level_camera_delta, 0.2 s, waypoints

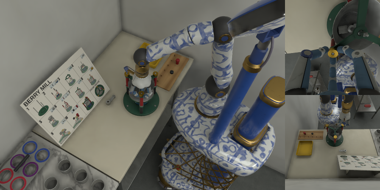R 0 1031 738, -1 100 -1, 92 1 38, 25, tips 0 -20 147, 18 12 147, -16 11 147. Base. Camera 1222, 0 82 58, 100 -1 0

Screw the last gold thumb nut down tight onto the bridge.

R500500500500400500510t500495500i503501499m494503500 B500500500
